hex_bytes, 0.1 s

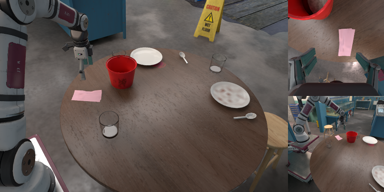R -248 636 830, 0 100 1, 0 1 -100, 110. Camera 758, 3 69 72, 100 -5 0

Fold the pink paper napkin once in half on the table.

done
